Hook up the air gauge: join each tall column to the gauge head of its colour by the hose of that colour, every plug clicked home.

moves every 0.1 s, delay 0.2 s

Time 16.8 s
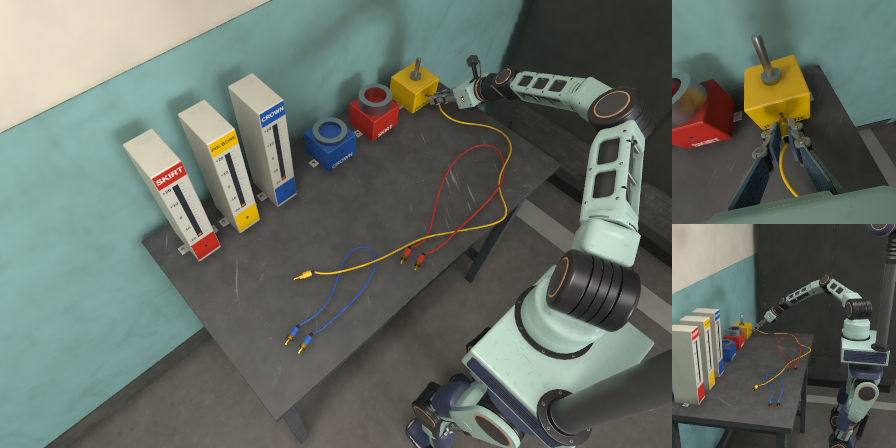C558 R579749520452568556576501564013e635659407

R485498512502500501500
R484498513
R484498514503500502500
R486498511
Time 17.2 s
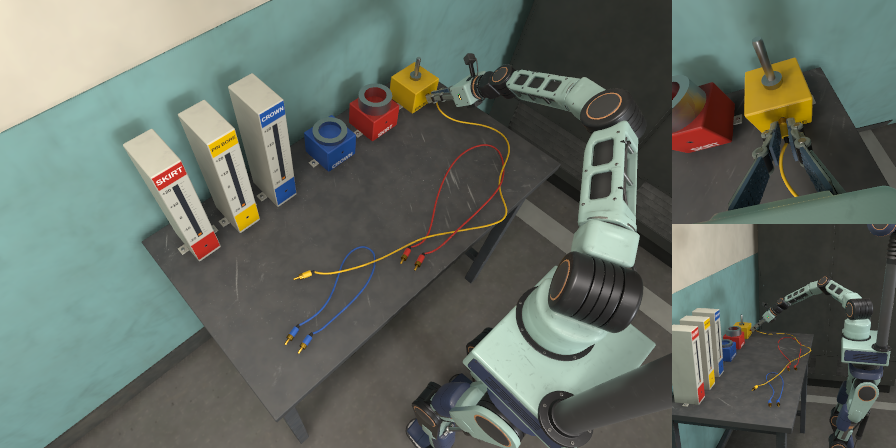C558 R577749522452568556576500564013e632660409

hold
R491498507502500502500
R496499504501500501500
R499500501
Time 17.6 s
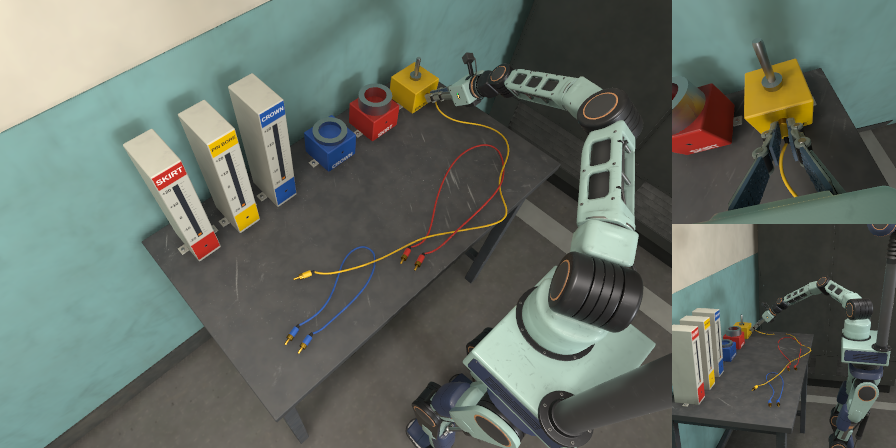C558 R577749522453568556576500565013e632660409

R501500499500500500500
R501500499
hold
hold
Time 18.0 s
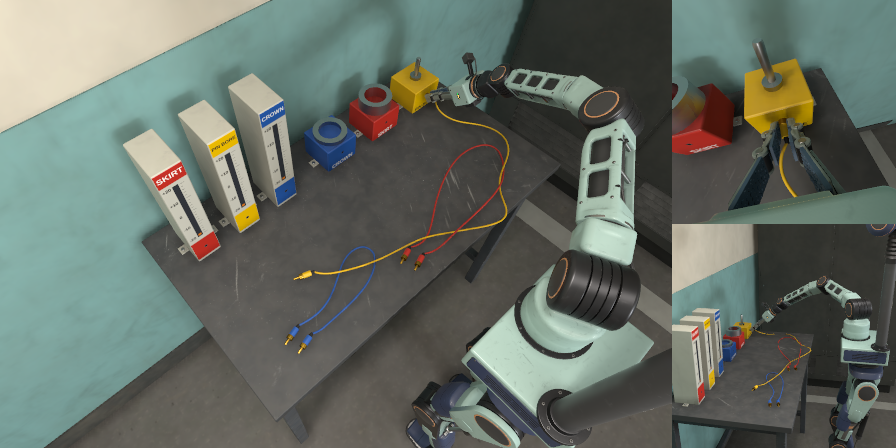C558 R577749522453568556576500564013e632659409

R501501499500500500512
hold
R501500500
hold
R501498499
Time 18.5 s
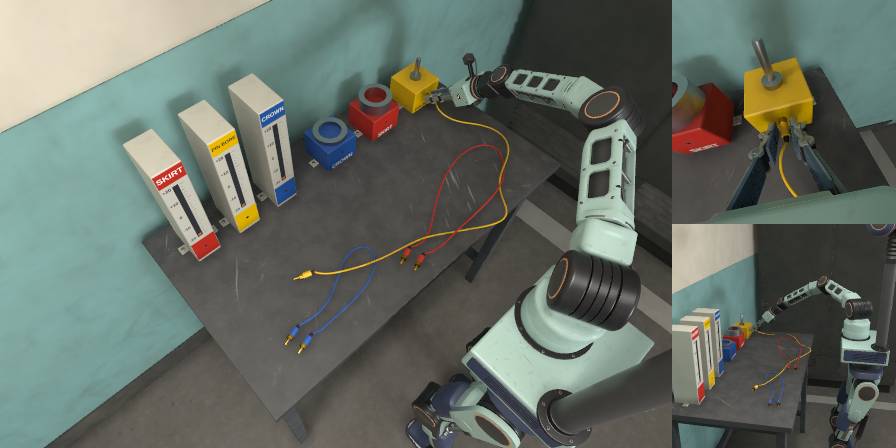C558 R578750522453568556576500564025e633660408

R502494497
R503487490500498500500
R502479479500496500500
R498475468500493500500
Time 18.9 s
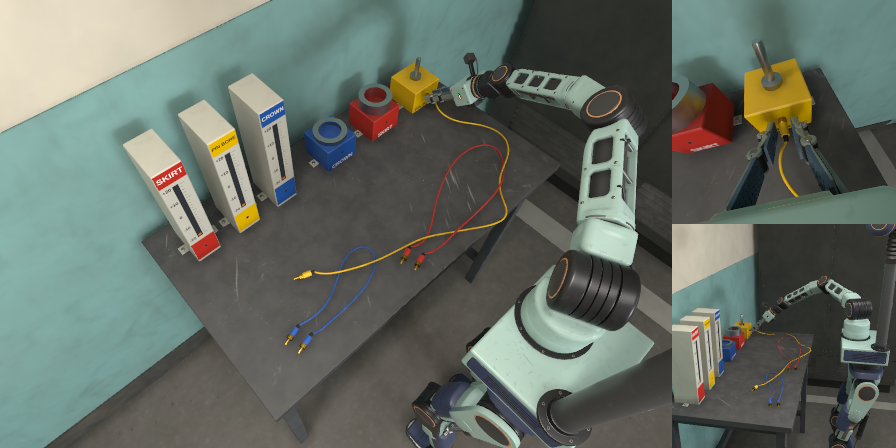C558 R578748521452568556576500565026e634657407

R489478459500490500500
R480484452500488501500e523479482
R474490448500487501500e521486484
R471495447500486501500e516490487
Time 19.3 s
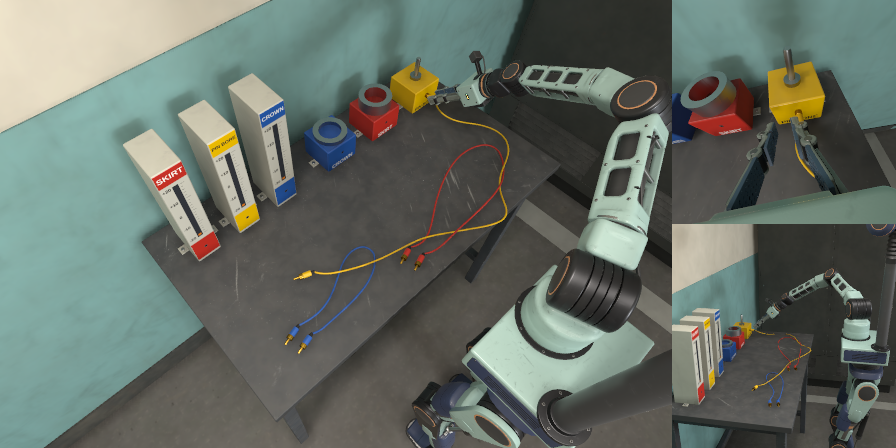C558 R575738506446568551569500573026e644645400

R468498446500486500500e512493490
R467499446499485500500
R467499446499485501500
R467500446500485501500
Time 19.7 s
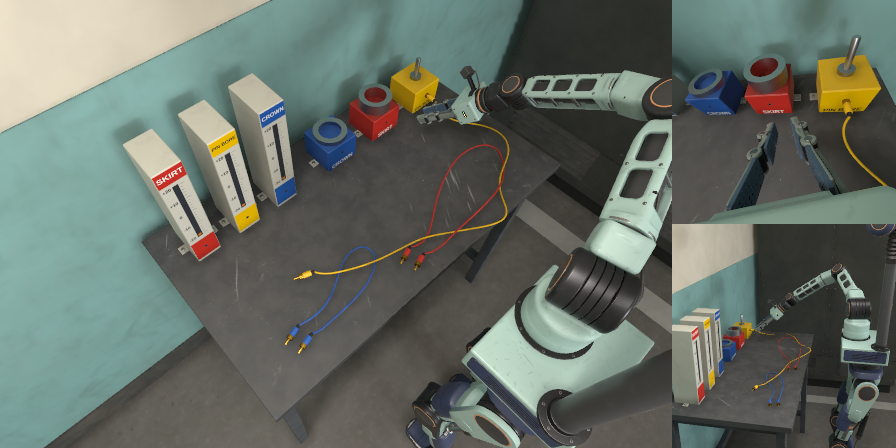C558 R562735483437567540553499585026e649640395

R467501445500485501500
R467502445500485501500
R467504445499486501500
R467505446499486500500
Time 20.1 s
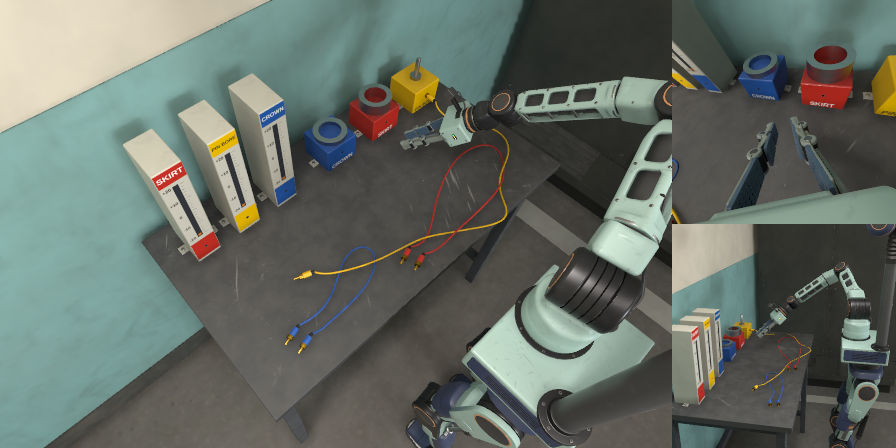C558 R547735459429566525533500594026e650639393

R467506446500485500500e494504506
R467507445500485501500
R469507446499486501500
R469508447499486501500
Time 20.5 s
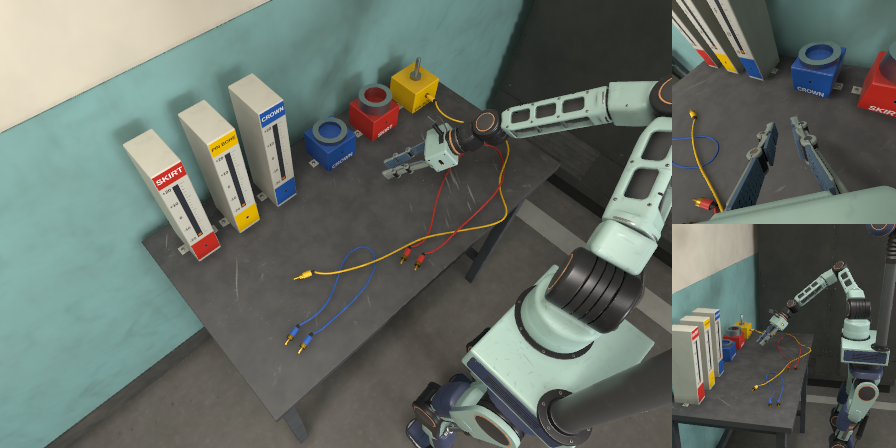C558 R533737435425566510513499599026e647640396

R468510446500486501500
R468510447500486500500
R469509450500487500500
R470510452499487501500
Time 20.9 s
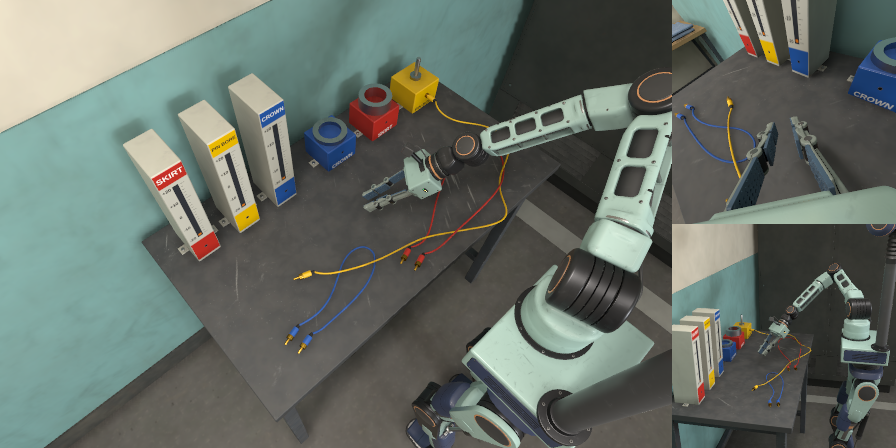C558 R518741412424565494492500600026e637641402

R472510456499488501500
R473510462500489500500
R475510468500490500500
R480509478500492500500
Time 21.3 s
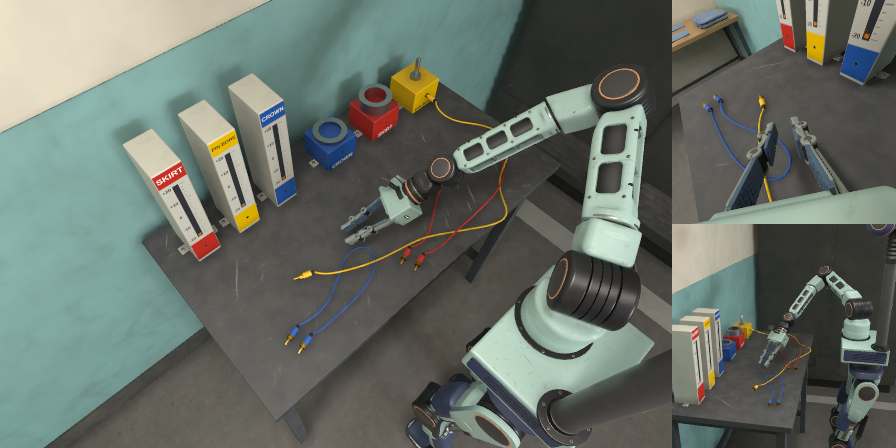C558 R505746392426564480473500596026e623645408

R486507487500495500500
R490504492500497500500
R495502497
R498501500500499501500
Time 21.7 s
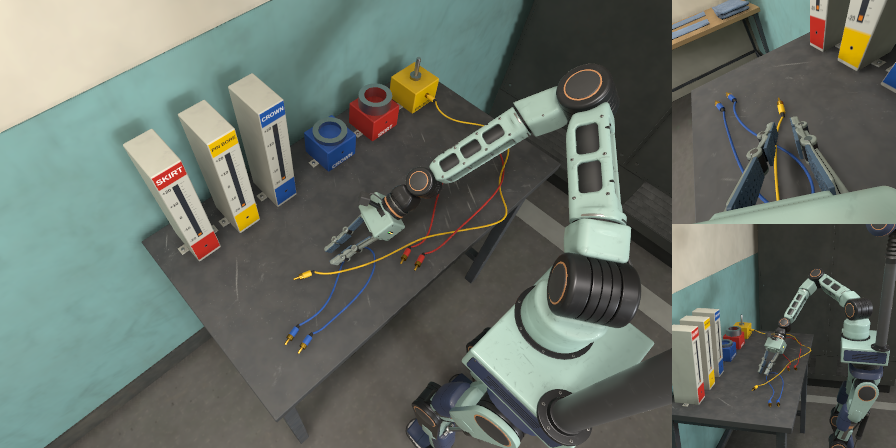C558 R497749383429565472463500593026e614648411

hold
hold
hold
R497501498
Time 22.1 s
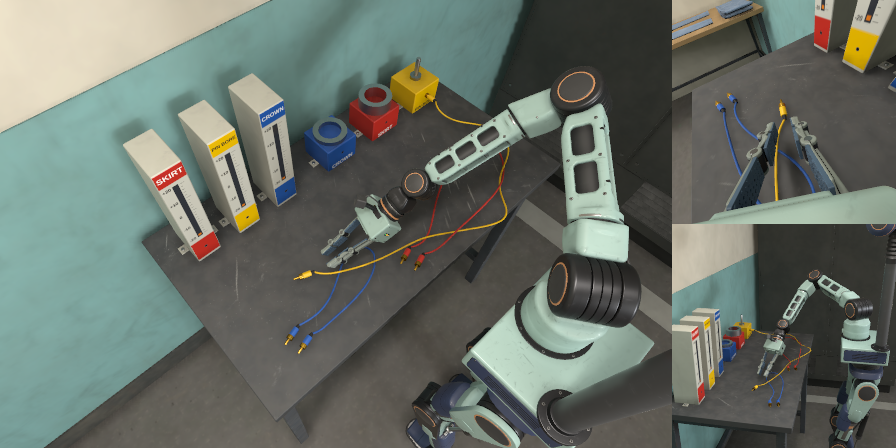C558 R496750383429564471462500593026e614649411

R493503496
R484507493499500499500
R475509491
R473512490500499500500
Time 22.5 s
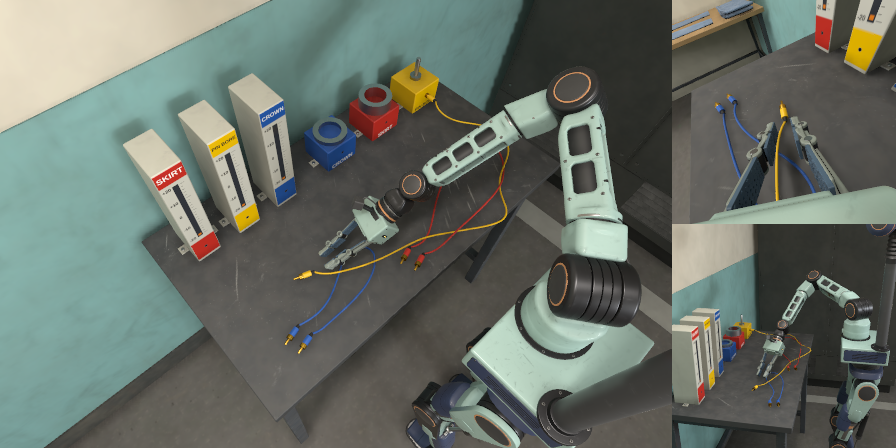C558 R493751381429564471462500593026e610651412

R476513490500499500500
R484512494
R490510496
R495507498
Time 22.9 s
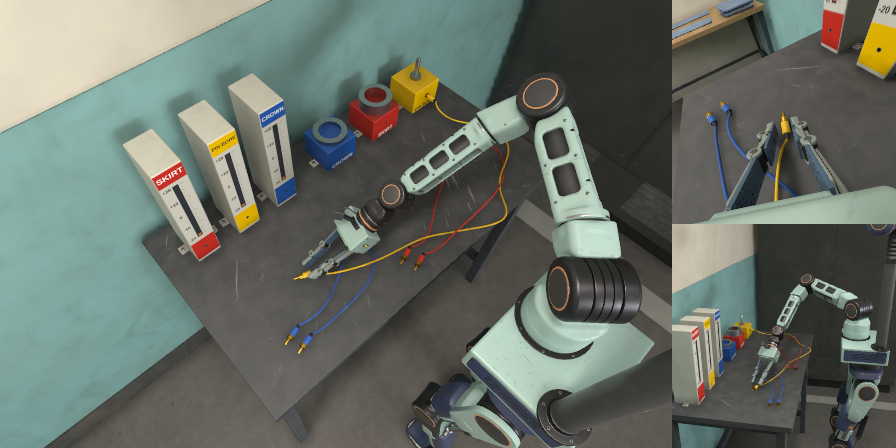C558 R483757377430564470461501592026e598655413

hold
R500501500
hold
hold
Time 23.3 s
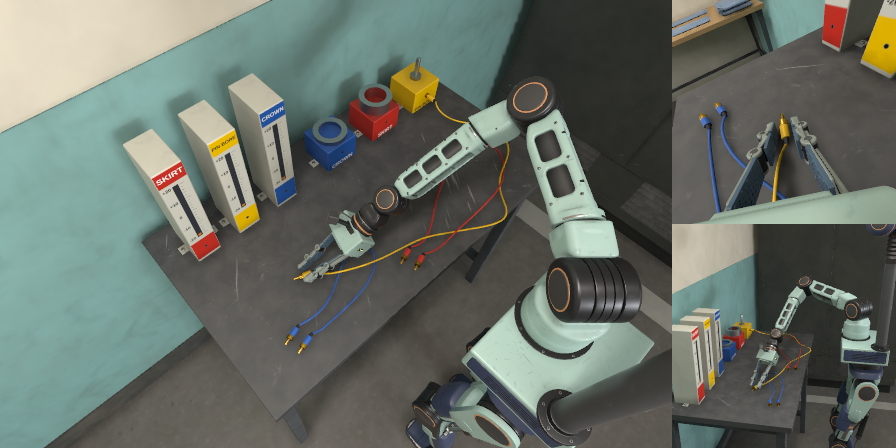C558 R481758377430564470461501592026e596657413

hold
R500500500500500500474
hold
hold
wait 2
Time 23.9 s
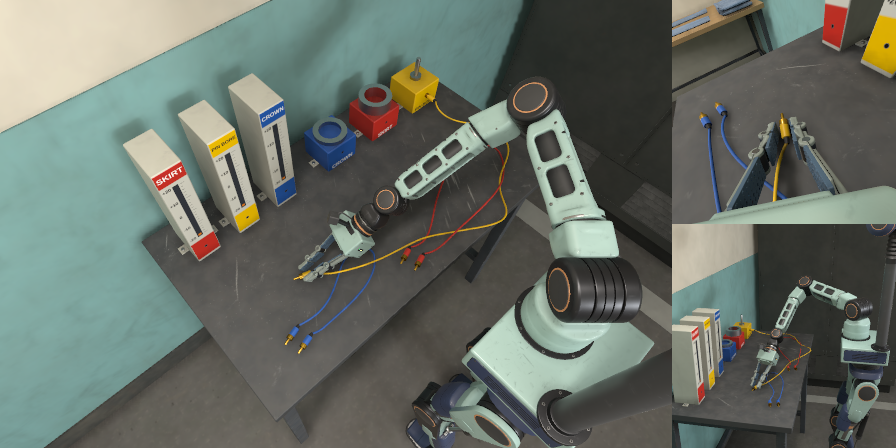C558 R481758377430564470461501592014e596657413

hold
R500497500
R500494500
R498484501500504500500
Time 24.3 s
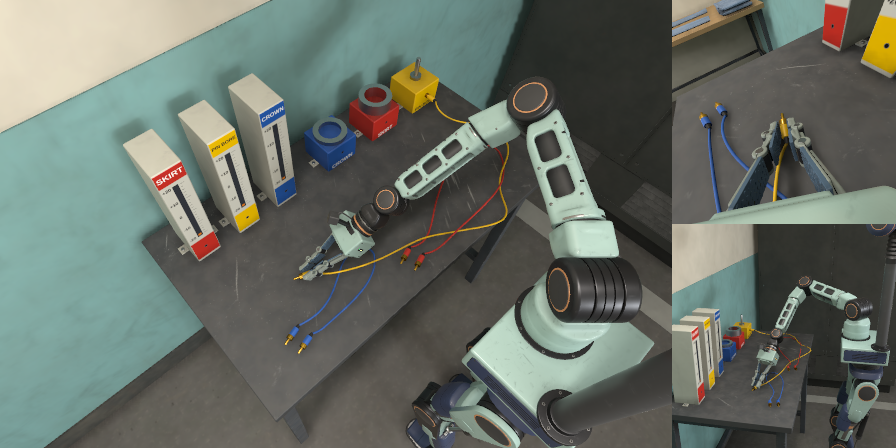C558 R481758377430564470461501592013e596656413

R495471502500509500500
R491468503500514500500e488458488
R486475506500521500500e477460485
R483485508500525501500e468469484
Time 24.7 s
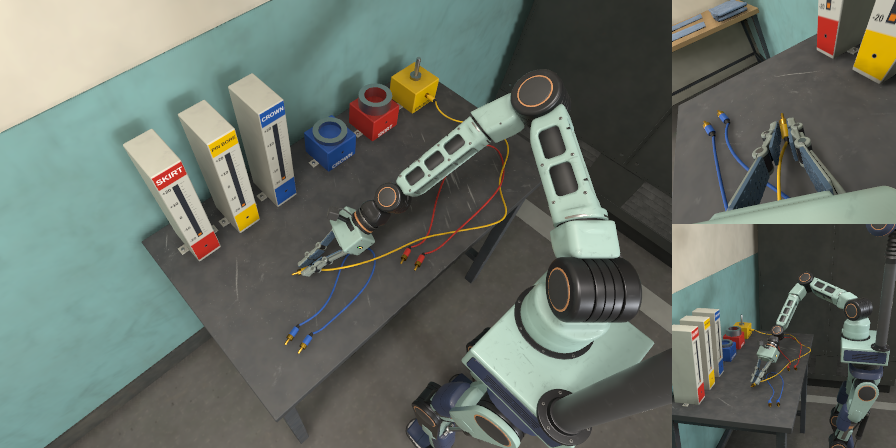C558 R480749378427564476470501595013e594644410

R483494509500527500500e461478483
R483499509500527500500
R484502509501527500500
R483502510501527500500
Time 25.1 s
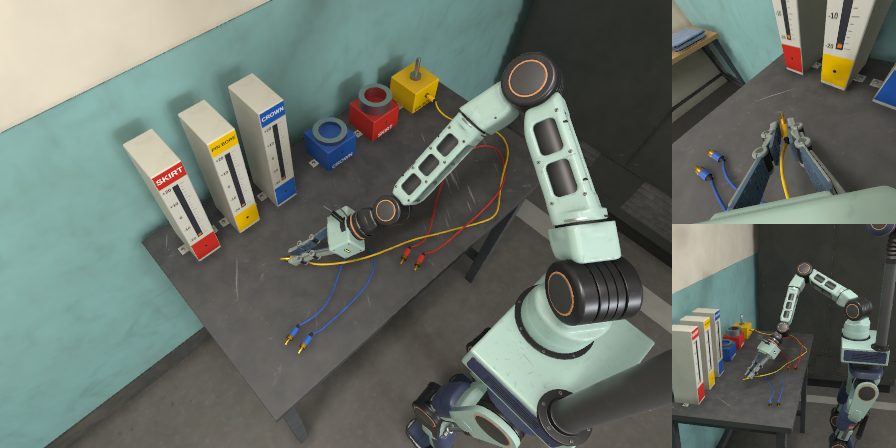C558 R473744381423564504507501600013e579634403

R483503510500527500500
R482505511500527499500
R481506512500527499500
R479506514500525500500
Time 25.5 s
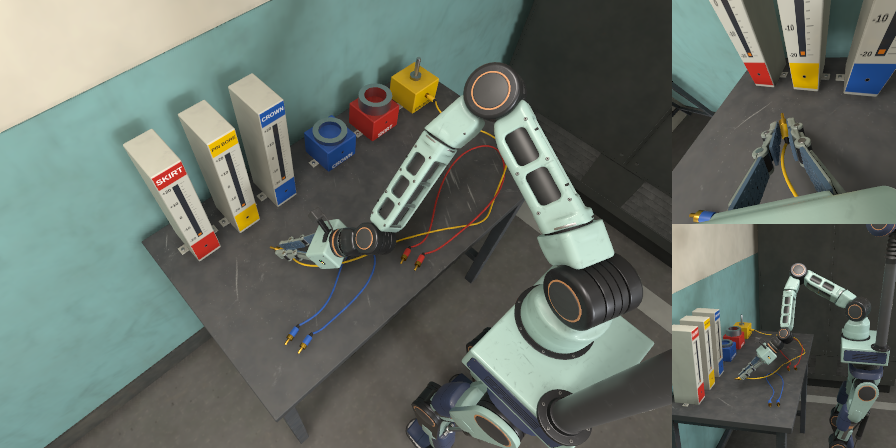C558 R466745386431564534545501589013e560636396

R478505517500520500500
R481504518500514500500
R486502515500508500500
R492501509500504501500
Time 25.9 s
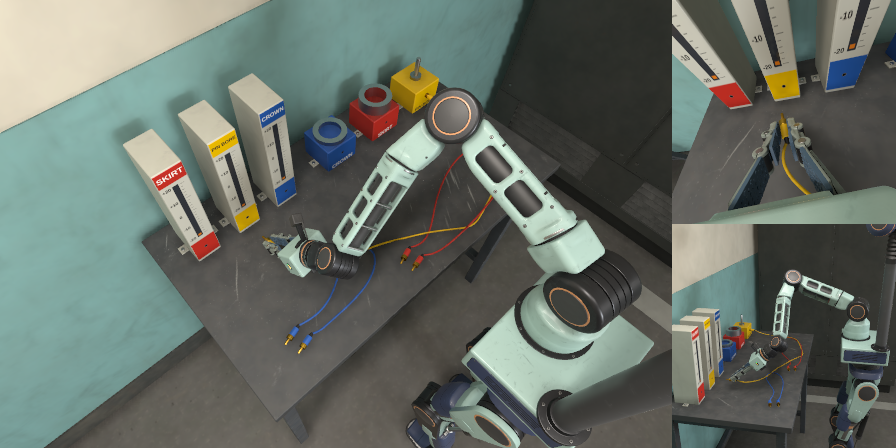C558 R457748393447564555572500569013e547642390

R496500505
R498500502
R499500501500500500500
hold
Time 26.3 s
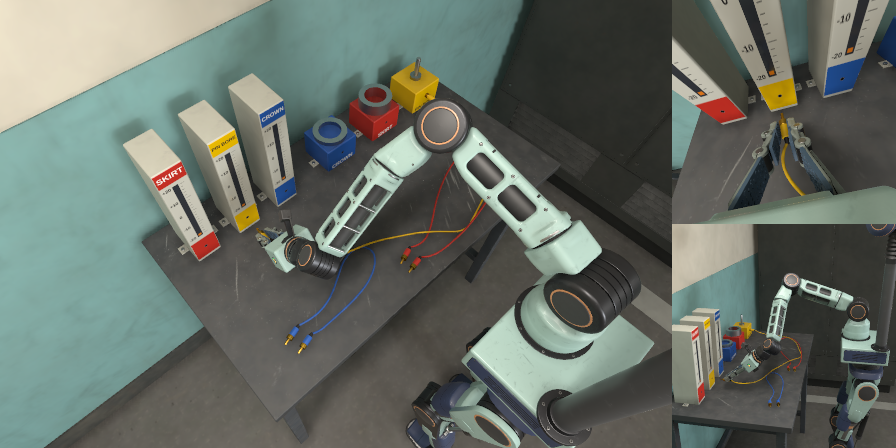C558 R454748397450564558576500565013e545644389

hold
R497500504
R493500509499500499500
R490501513
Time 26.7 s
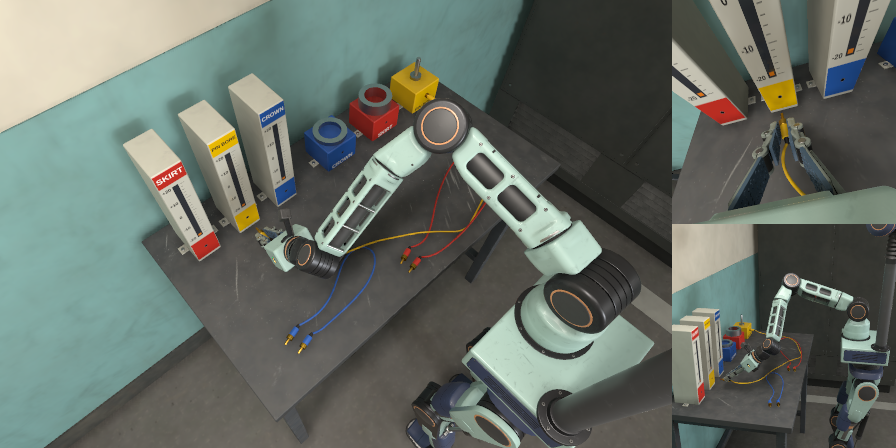C558 R454748397450564558576500565013e545644389

R489501514
R490501512500500499500
R492500510
R493500509
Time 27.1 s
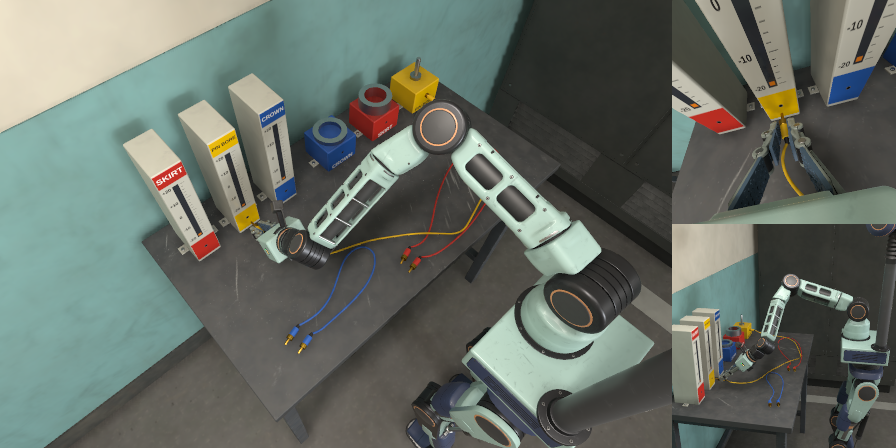C558 R449749403451566558576499565013e545645389

R493500510
R492499511501501501500
R490498514501501502500
R488497518502501502500
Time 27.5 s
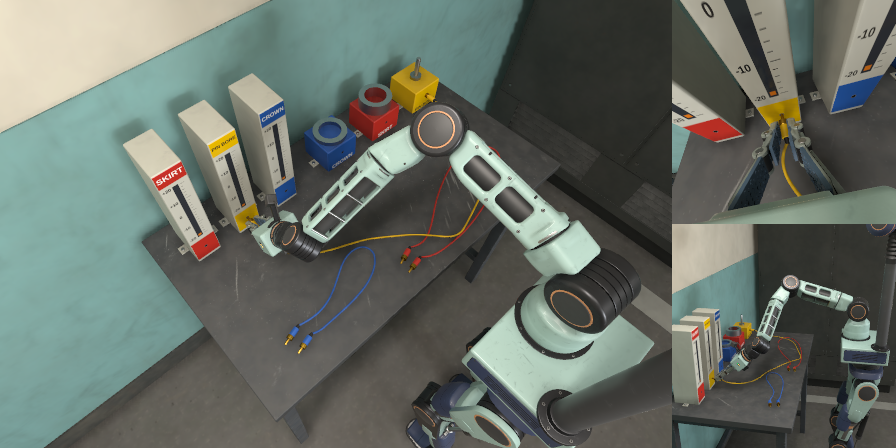C558 R447749406452566558577499564013e544646389

R488496520503500503500
R487496522
R486496523505501504500
R488496522
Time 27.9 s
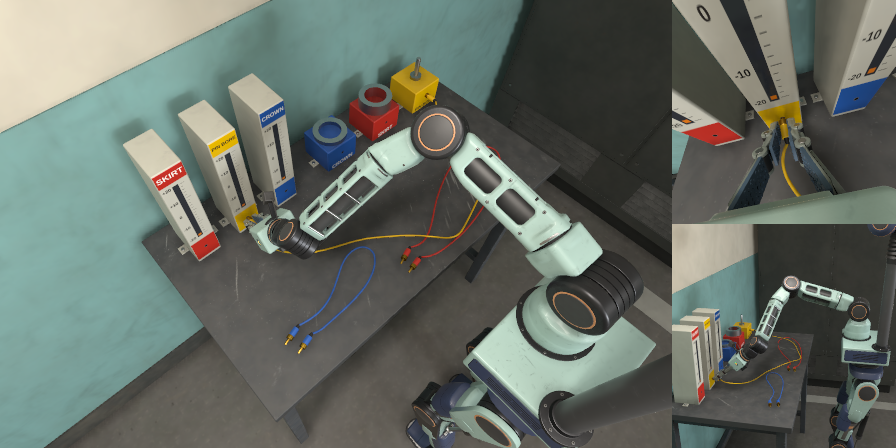C558 R445749408452566557576500565014e544647389

R490497519504501503500
R494498513503500502500
R497499506502500501500
R499500502501500501500
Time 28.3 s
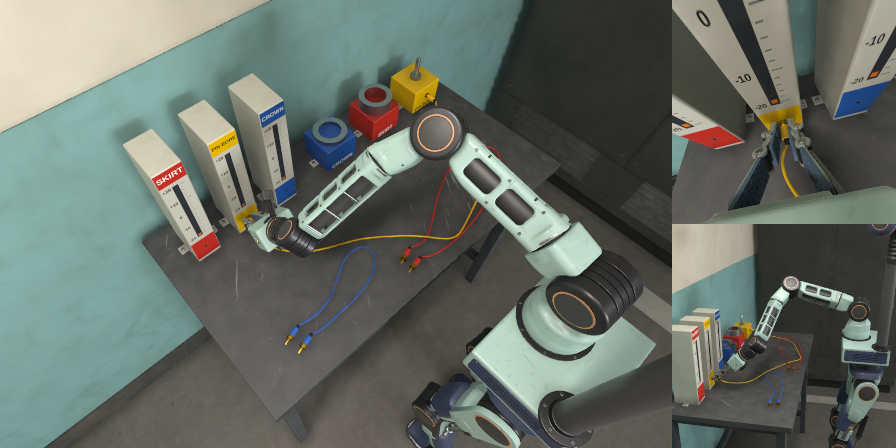C558 R445749409452566558576500565013e544647389

R501500499500500500500
R501500498
hold
hold
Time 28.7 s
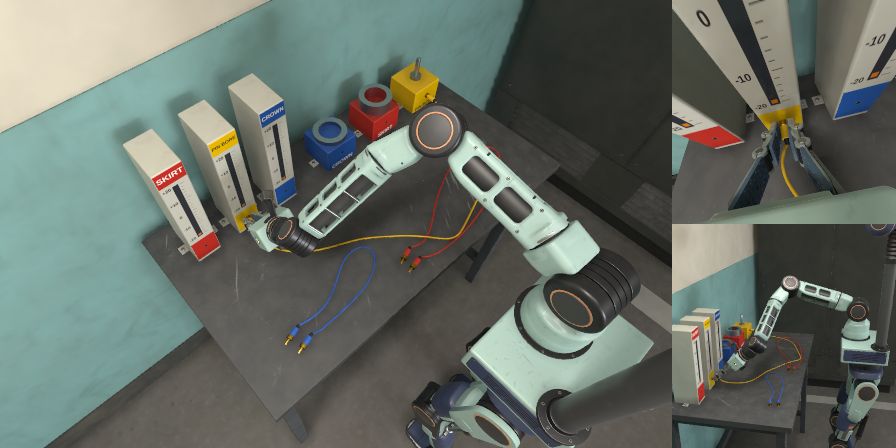C558 R445749409451566558576500565013e544647389

R501500498500500500512
hold
R501500498
hold
hold
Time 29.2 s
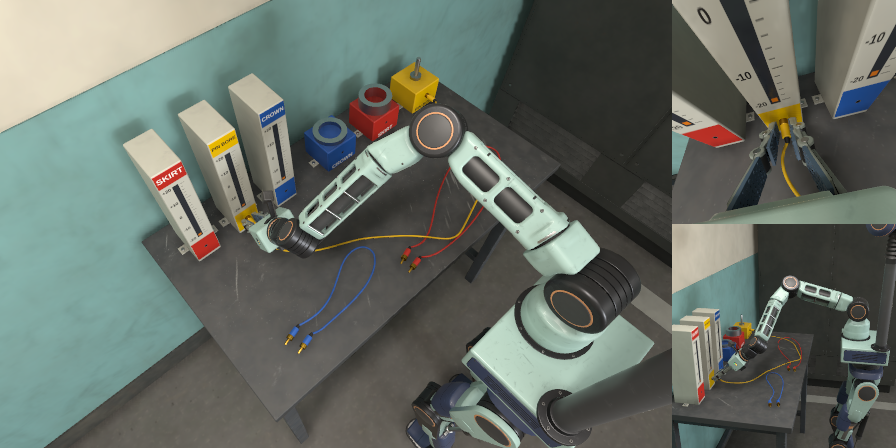C558 R445749408451566558576500565026e544647389

hold
R501498499
R503495497
R507488492500497500500
R513479485500492500500
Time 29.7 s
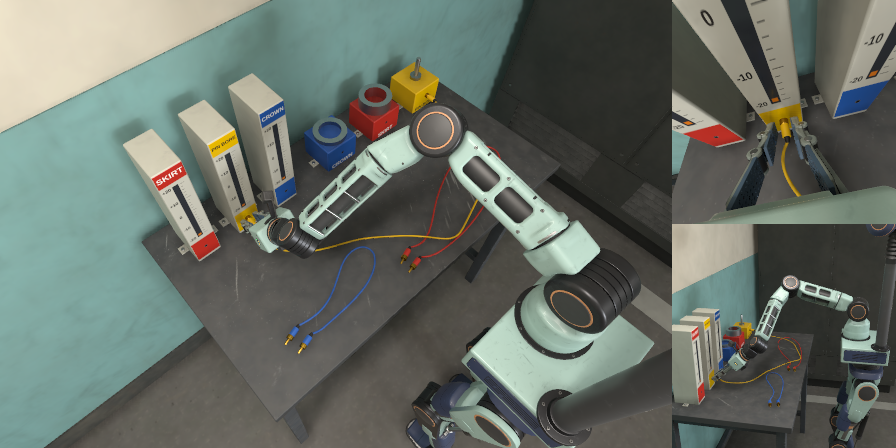C558 R446748408451566558576500565026e544646389

R519476479500487500500
R523478475500482500500
R525484472500477500500
R525491473500475500500
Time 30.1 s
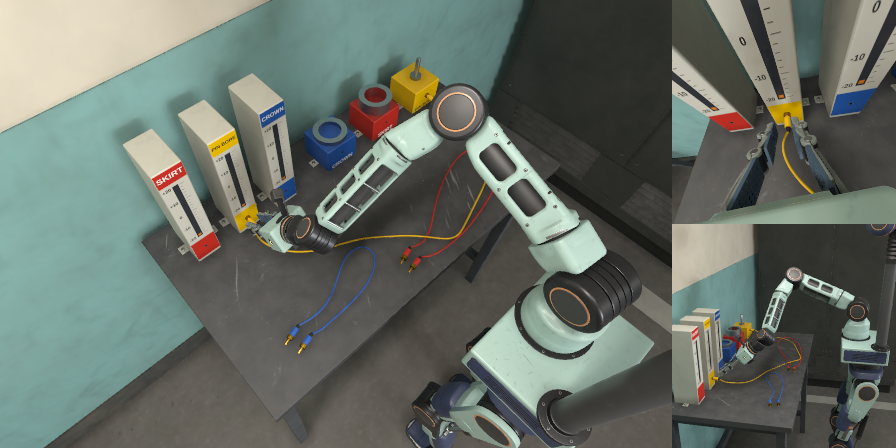C558 R453738399441566547563500578026e555634392

R524496474500475500500
R524499475500474500500
R524502474500473500500
R524503474500474500500
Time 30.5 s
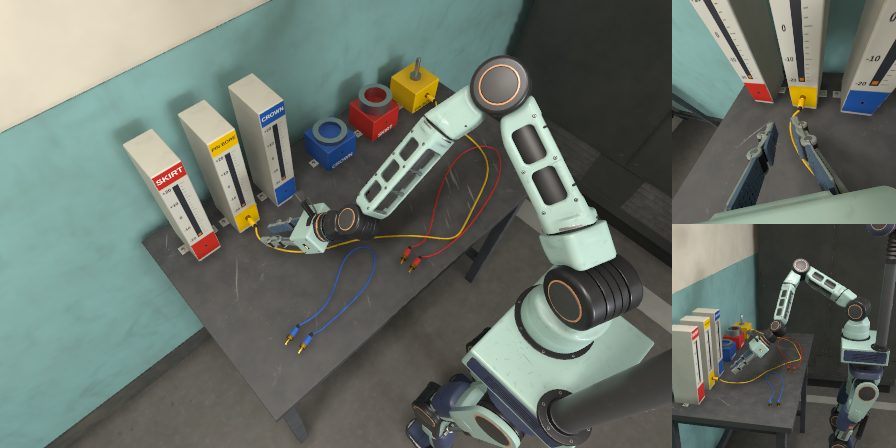C558 R463735387428565523530500595026e571628398

R524505475500474500500
R524506475500473500500
R523507476500474500500
R523509475499474500500
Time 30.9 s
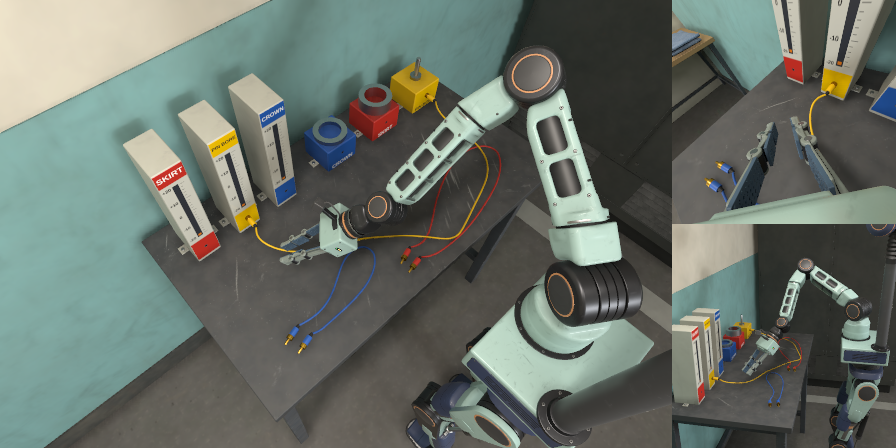C558 R474737376424565494491499600026e587631404

R524510475499473500500
R524511476499474500500
R523512475500474500500
R520513475500475500500
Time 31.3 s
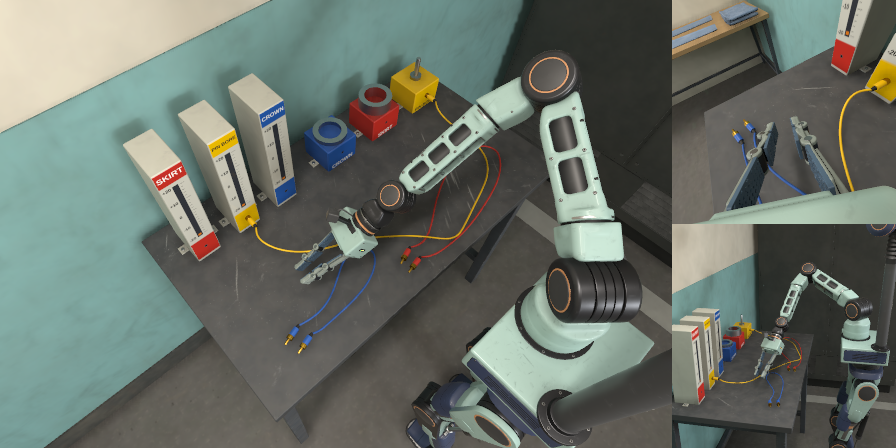C558 R484741365433565464453500588026e596639409

R516514474499476500500
R512514475499478499500
R507512479500483499500
R502509484500488500500
